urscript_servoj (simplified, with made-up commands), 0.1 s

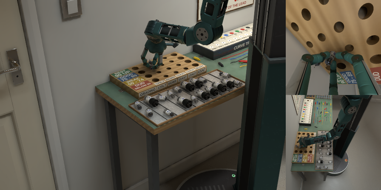R joints 43 3 84 -46 -68 -89, 313 -326 59, 16 -22 -96, 48 87 -12, 19, tips 0 -19 152, 13 8 150, -16 9 152. Torso joints 824. Base. Camera 450 1356 859, -4 -87 -49, -100 8 -4
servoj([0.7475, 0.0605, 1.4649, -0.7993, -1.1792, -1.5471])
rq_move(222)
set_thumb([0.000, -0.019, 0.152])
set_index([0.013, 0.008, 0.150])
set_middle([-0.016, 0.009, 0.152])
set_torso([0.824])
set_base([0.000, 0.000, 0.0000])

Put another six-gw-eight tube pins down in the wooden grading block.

servoj([0.7550, 0.0486, 1.4831, -0.7771, -1.1891, -1.5806])
rq_move(248)
set_thumb([0.000, -0.016, 0.151])
set_index([0.014, 0.008, 0.151])
set_middle([-0.013, 0.005, 0.150])
set_base([0.000, 0.000, 0.0002])
